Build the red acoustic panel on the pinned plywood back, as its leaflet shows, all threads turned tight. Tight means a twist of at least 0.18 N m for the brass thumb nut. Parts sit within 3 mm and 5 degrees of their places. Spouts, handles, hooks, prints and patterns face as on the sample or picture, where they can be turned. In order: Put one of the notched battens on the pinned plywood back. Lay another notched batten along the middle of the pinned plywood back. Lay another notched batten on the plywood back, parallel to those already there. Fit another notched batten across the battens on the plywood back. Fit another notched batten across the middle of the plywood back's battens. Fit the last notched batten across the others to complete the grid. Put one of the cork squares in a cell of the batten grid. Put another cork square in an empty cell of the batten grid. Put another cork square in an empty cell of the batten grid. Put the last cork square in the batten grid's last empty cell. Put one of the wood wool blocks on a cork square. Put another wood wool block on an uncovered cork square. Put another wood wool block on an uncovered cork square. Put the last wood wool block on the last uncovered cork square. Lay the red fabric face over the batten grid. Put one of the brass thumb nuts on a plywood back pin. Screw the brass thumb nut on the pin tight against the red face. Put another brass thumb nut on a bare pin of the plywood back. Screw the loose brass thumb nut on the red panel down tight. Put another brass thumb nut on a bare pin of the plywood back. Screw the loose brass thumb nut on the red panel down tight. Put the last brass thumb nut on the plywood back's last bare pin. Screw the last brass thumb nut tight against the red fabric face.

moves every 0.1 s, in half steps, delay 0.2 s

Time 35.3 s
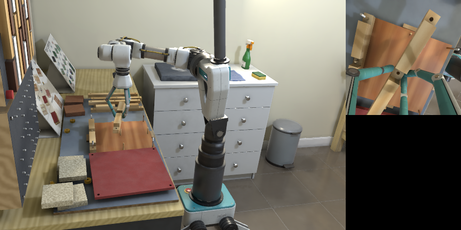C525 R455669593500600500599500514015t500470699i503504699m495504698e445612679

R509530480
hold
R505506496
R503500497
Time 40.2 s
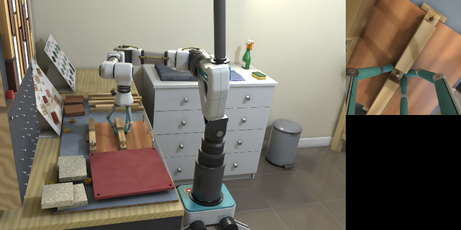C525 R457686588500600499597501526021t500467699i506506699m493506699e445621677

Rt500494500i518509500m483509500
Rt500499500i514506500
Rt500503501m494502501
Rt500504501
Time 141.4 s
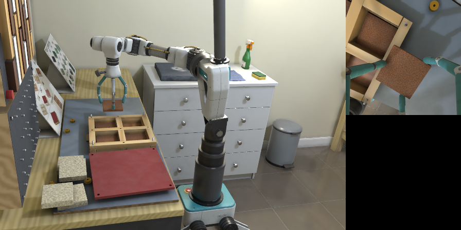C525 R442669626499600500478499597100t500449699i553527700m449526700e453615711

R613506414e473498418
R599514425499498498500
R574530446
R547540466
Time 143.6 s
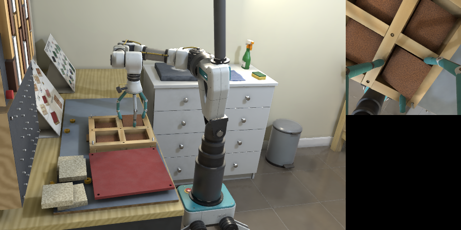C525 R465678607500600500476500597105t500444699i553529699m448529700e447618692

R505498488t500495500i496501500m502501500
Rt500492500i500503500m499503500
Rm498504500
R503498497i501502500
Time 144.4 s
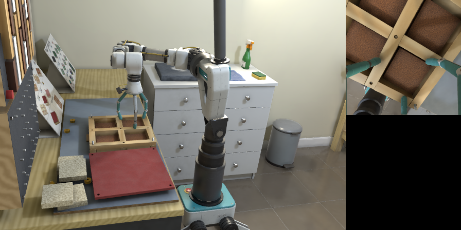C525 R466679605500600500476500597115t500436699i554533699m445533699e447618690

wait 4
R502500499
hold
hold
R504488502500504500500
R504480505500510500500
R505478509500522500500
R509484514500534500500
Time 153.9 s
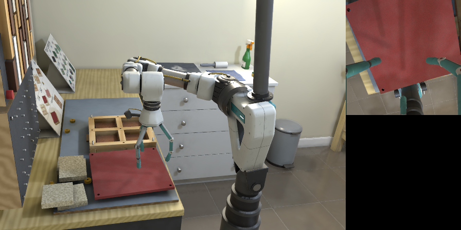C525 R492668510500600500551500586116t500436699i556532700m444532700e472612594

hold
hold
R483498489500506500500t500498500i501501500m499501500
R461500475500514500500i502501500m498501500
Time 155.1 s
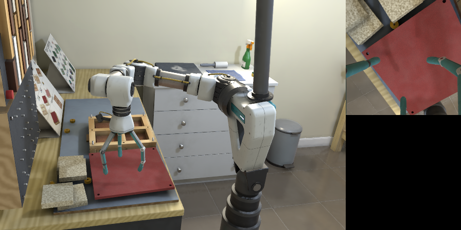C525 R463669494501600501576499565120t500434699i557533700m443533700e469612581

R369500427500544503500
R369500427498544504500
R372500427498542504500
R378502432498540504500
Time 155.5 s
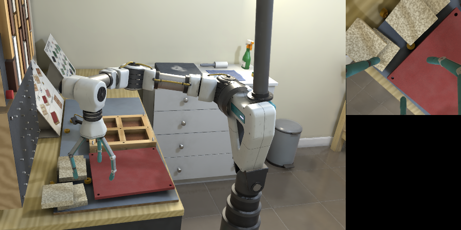C525 R442669484501600501589498546120t500434699i557533700m443533700e468611567

R397504443500534503500
R422504456500526503500
R451502473500516503500
hold
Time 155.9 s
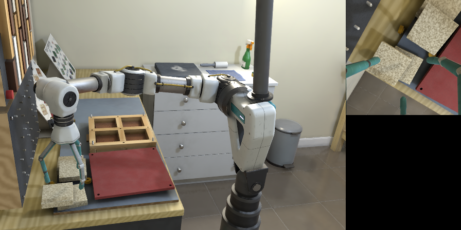C525 R424670474502600500596498528120t500434699i557533700m443533700e470610549

R492498494
hold
hold
hold
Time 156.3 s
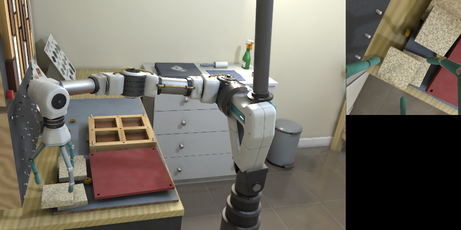C525 R421671473501600500597499525120t500434699i557533700m443533700e471609546

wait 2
R502510493500498500500
R502524490500496500500
R501534486500494500500
R503538487
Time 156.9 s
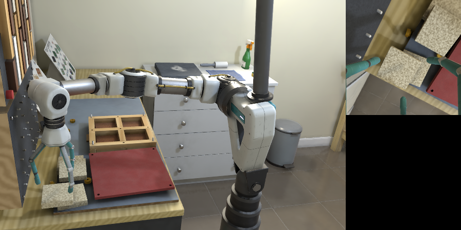C525 R421671472500600500597500525120t500434699i557533700m443533700e471610545

R502536490
R503532495
R503528497
R503526497
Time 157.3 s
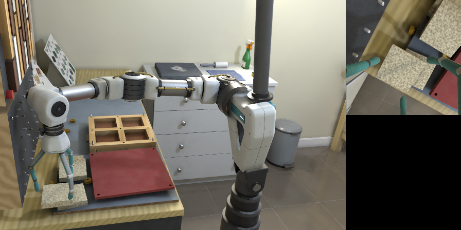C525 R421677471500600500596499527120t500434699i557533700m443533700e471613544

R503518500
hold
hold
Rt500503500i498499500m502499500
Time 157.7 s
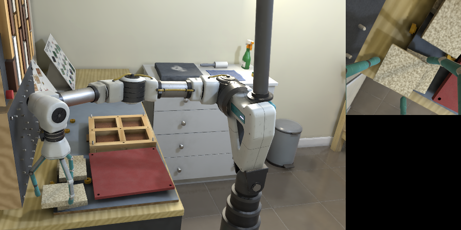C525 R421681470500600500596500527120t500434699i557533700m443533700e471615544

Rt500505500i496498500m504498500
Rt500505500m504498500
Rt500505500i496498500m504498500
Rt500505500i496498500m504498500
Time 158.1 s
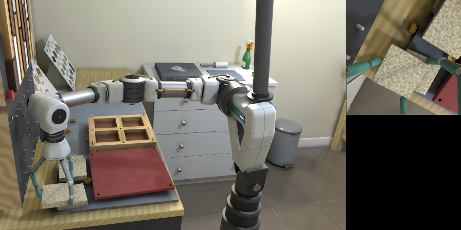C525 R421682470500600500596500527111t500439699i554531700m446531700e471615544

Rt500501500i501500500m501500500
Rt500504500i495497500m506497500
Rt500508500i488493500m512493500
hold
Rt500507500i489495500
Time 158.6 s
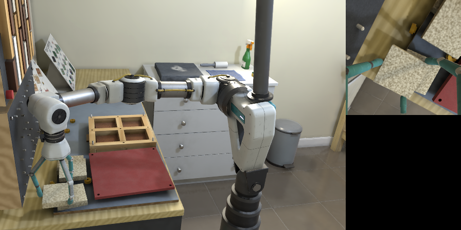C525 R421682470500600500596500527106t500443699i553530700m448530699e471615544

Ri489496500m512496500
hold
Rt500505500
Ri488496500
hold
R503494497
R503476497
R504452502
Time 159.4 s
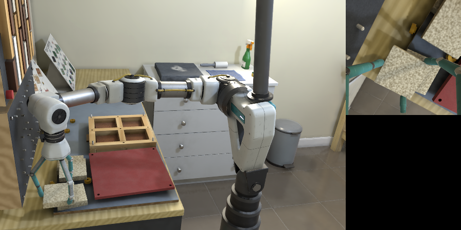C525 R421681470500600500596500527104t500444699i552529700m448529700e471615544

R508422519
R514408545
R520424583i488497500m513497500
R528452615
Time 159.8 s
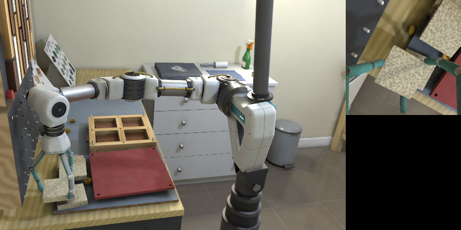C525 R421673473500600500596500527104t500445699i552529700m448529700e471610547

R532478638t500504500i487497500
R535492648500502500500
R538496651i488497500m512496500
R538498651
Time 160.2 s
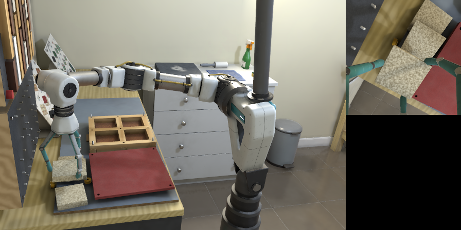C525 R425667491499600500596501527104t500445699i552530700m448530700e469609569

R538496651
R538498651502502499500i487497500m513496500
R538496651t500503500e540506638
R538498651m513497500e549504636
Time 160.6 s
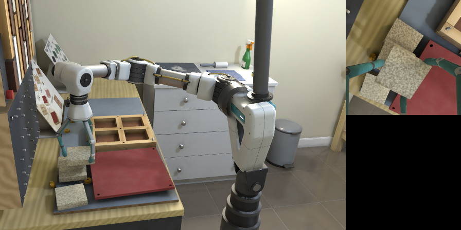C525 R431667515499600499596501526104t500445699i552530700m448530700e472611593

R538496651502502499500i488497500m512497500
R538498651
R536498652500502497500i487497500m513497500
R536498649
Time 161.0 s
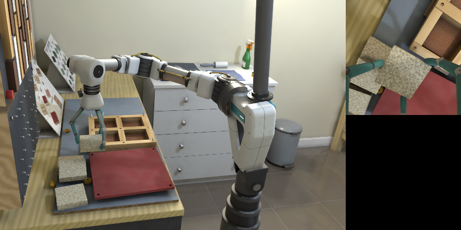C525 R436667539499600500597501525104t500445699i552530700m448530700e480612615

R534504641502502499500
R531512625502502499500i488497500
R523528593
R516538560t500502500i487497500
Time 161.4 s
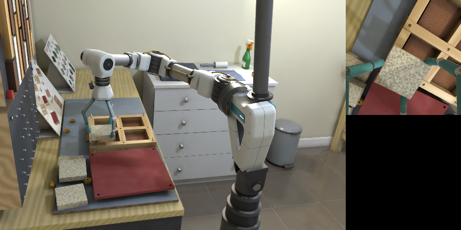C525 R441668561500600499597500524104t500445699i552530700m448530700e492614632

R509532529
hold
R504506502
hold
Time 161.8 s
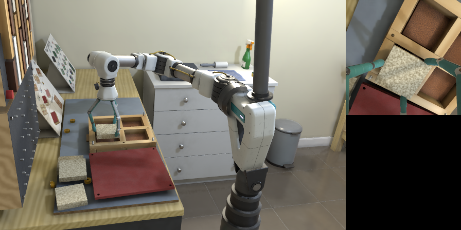C525 R443673569500600500597500524104t500445699i552530700m448530700e497616637

Ri487498500m513498500
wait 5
R503496497
hold
hold
R497504497
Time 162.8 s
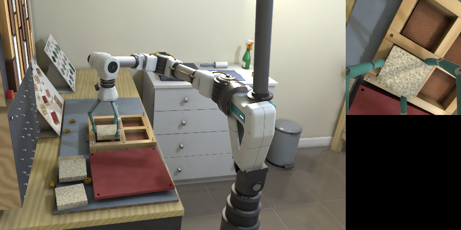C525 R443673569500600500597500524105t500445699i552531700m448531700e497616637

R495512497
R495520497
R497522497
R500516497
hold
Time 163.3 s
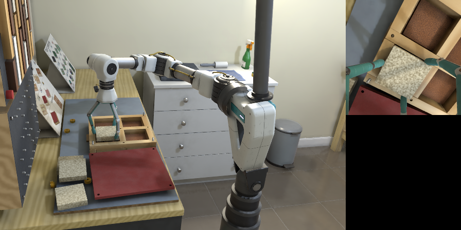C525 R442676568500600500597500524105t500445699i552531700m448531700e497617637

hold
hold
hold
R502500499
R500504500t500501500i491498500m510498500
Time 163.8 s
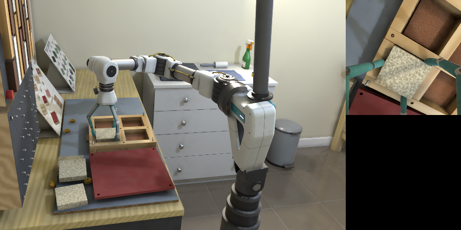C525 R442678568500600500597500524105t500445699i552531700m448531700e497618637

Ri497499500m503499500
R502502499t500499500i501500500m499500500
R500500497i501501500m499501500
R497498497i500501500
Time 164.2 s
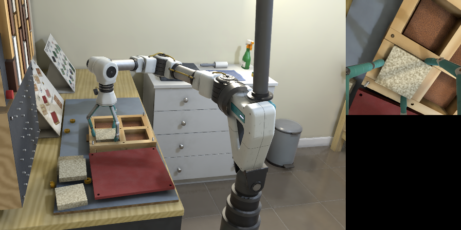C525 R442678568500600500597500524106t500445699i553531700m447531700e497618637

Rt500499500i500501500m500501500
Rt500495500i503502500m497502500
Rt500492500i506502500m495502500
Rt500493500i506502500m494502500
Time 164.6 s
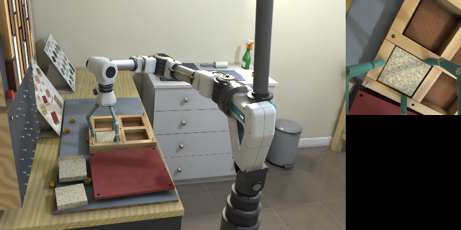C525 R441678568500600500597500524109t500442699i554532700m446532700e496618637

Ri505502500m495502500
Rm497501500
hold
Rm501499500
Ri500500499m502499500
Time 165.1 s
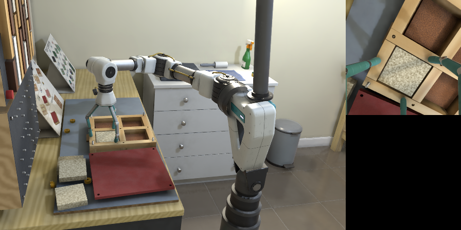C525 R441679568500600500597500524121t500436700i559534699m441534700e496618637

Ri500499499
Ri498499500
Ri497498500
R502494499i496498500
R502476496m501499500
R498456486t500498500i500500501m499501500
R490446454m500501500e469478466
R479452416i501501500m501500500
R470468379
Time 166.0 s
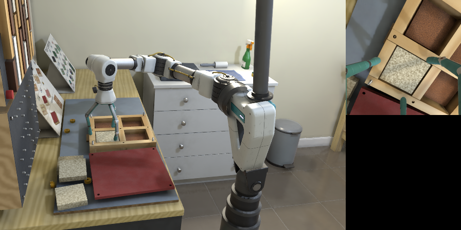C525 R440674567500600500597500524121t500434700i558533700m441534700e495616635

R463482359501498502500m501499500
R461490350
R460494349
R461496347498498501500
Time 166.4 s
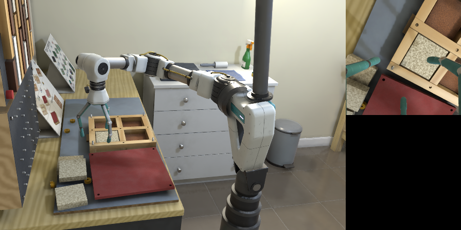C525 R435670547500600500597500525120t500434700i558533699m442534700e483614620

R461498347
R462498352498498501500
R463498359
R470500379
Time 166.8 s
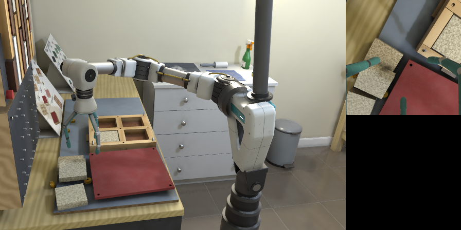C525 R428670524501600500597499525120t500434700i558533699m442534700e473613599

R477504407
R487504441
hold
hold
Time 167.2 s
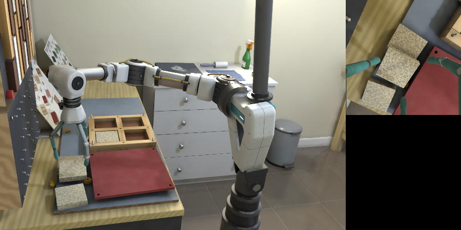C525 R423671508500600500597500526120t500434700i558533699m442533700e469612583

hold
hold
R505510496508498504500
R505524493517496504500
R508534491521496506500
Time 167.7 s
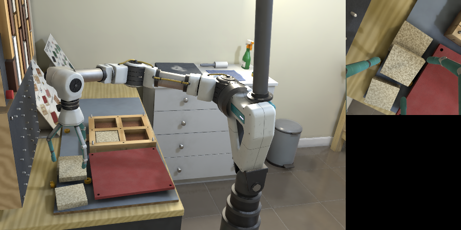C525 R423671507500600500597500526120t500434700i558533699m442534700e469612582

R507538489519498505500
R506536495514498504500
R504532499
R501528502
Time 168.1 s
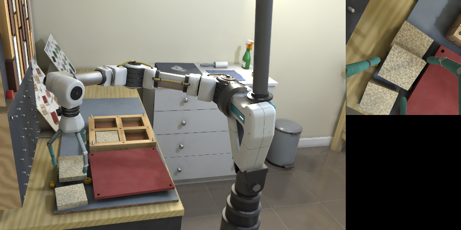C525 R423676506497600510596500528120t500434700i558533699m442533700e469613576

R501526502
R501518502
R503510500
hold
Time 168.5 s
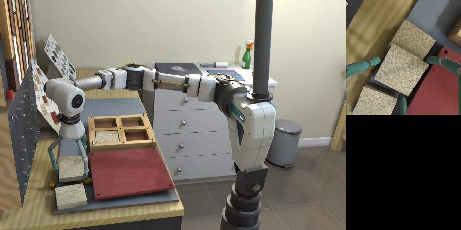C525 R423681507497599512596500528120t500434700i558533699m442533700e468615576

Rt500503500i497498500m502499500
Rt500505500i495497500m504497500
Rt500505500i495497500m504497500
Rt500505500i495497500m504497500
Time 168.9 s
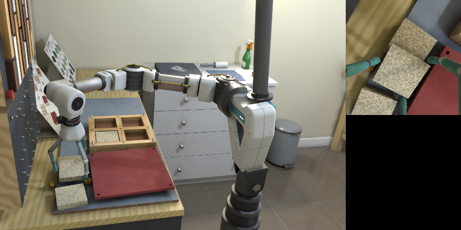C525 R423682507497599512596500528117t500436700i556532699m443533700e468615576

Rt500505500i495497500m504498500
Rt500501500i499500500m501500500
Rt500504500i493497500m507497500
Rt500508500i488493500m513493500
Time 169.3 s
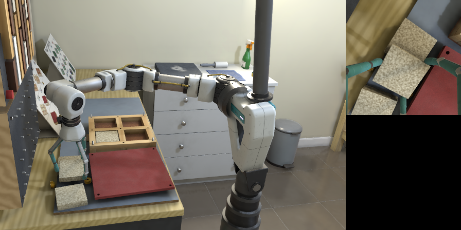C525 R423682507497599512596500528108t500441699i553530699m446531699e468615576

hold
Ri488494500
Ri487496500m512495500
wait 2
R502476499
R503454500m513496500
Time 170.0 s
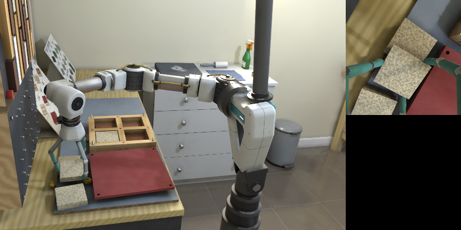C525 R423682507497599512596500528105t500443699i552529699m447529699e468615576

R505422512e505458509
R507404530
R511416569499502498500
R516446604496502498500i487497500m513497500
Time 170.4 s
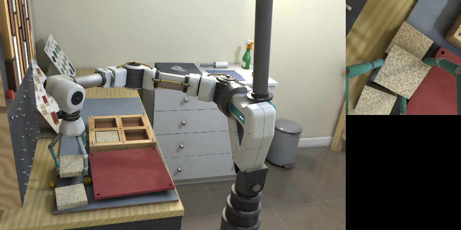C525 R423673508497599512596500528105t500443699i552529699m448529699e469610578

R518474631496502498500
R520488642496502498500
R520492645496502498500t500504500
R522496645496502498500
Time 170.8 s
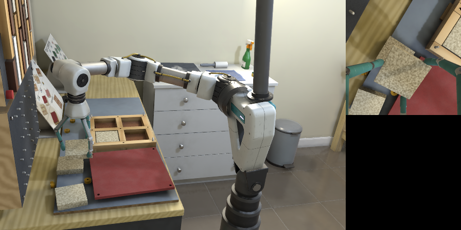C525 R425667526497599510596500527105t500444699i552530699m448530700e472608595

R521498647496502498500
R521498647496500498500i487497500
R521496647495500497500
R521496647495500497500m513497500
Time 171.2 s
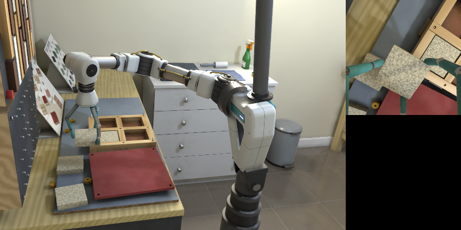C525 R428667548498600507596500526105t500444699i552530699m448530700e481610615

R521496647495502497500
R522496645496502498500t500503500
R522498645496502498500
R521498644496502498500
